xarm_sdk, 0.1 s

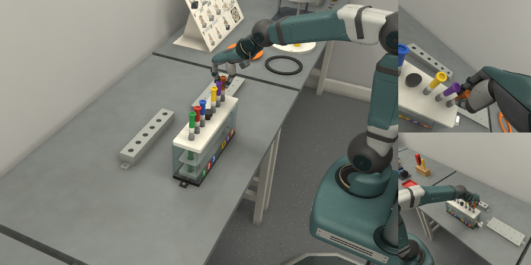R 534 -57 210, 4 -4 -100, 99 -11 5, 6, tips 14 34 124, 23 53 125, 7 57 125. Base. Camera 24 1015 938, 38 -69 -62, -87 -49 2
arm.set_servo_cartesian([534.1, -56.8, 210.5, 177.3, 1.9, 83.8])
arm.set_gripper_position(52)
arm.move_thumb(14.4, 33.7, 123.8)
arm.move_index(23.3, 52.6, 124.6)
arm.move_middle(6.7, 56.6, 124.9)
base.move(0.0, 0.0, 0.0)

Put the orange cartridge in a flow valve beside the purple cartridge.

arm.set_servo_cartesian([533.7, -56.7, 198.9, 177.9, 2.0, 83.7])
arm.set_gripper_position(0)
arm.move_thumb(17.4, 52.8, 116.8)
arm.move_index(22.0, 46.3, 122.0)
arm.move_middle(5.8, 46.3, 120.2)
base.move(0.1, 0.0, 0.0)
